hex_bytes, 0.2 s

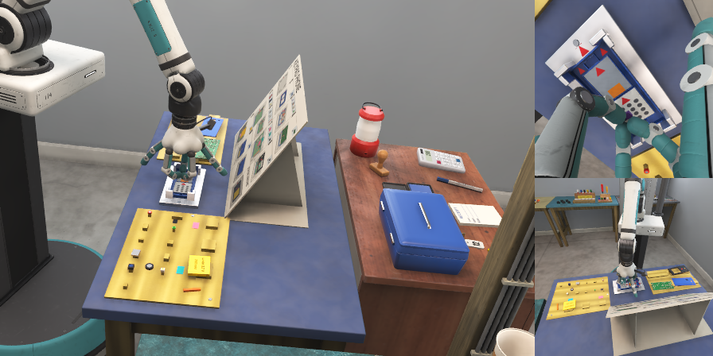R -133 748 1231, -1 100 2, -5 2 -100, 6, tips 0 -10 133, 104 -34 137, 7 9 133, -7 8 133, -103 -34 136. Base. Camera 786, 6 51 86, 99 -12 0

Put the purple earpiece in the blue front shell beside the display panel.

80C61183D8068047CDFFF800800800800800800800800800800800800800800800800800800
